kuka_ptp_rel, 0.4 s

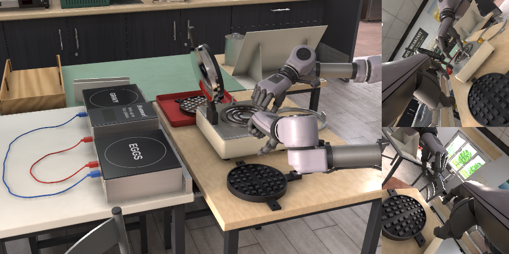R joints -2 7 91 -123 52 108, 478 -106 180, 33 19 -92, 57 74 36, 37, tips 15 11 125, 24 82 126, 5 43 75, -11 40 66, -27 37 60. L joints 6 3 77 -112 63 78, 494 53 178, 37 -35 -86, -19 88 -43, 25, tips 15 -19 124, 23 -74 126, 5 -44 74, -11 -40 66, -27 -37 59. Torso joints 635. Base. Camera 558 1098 747, 10 -89 -45, -99 -11 0

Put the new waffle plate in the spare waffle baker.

R: GRIP(37.0)
L: GRIP(25.0)
SET_base({forward 14.1, left 36.0, turn_left -3.49})
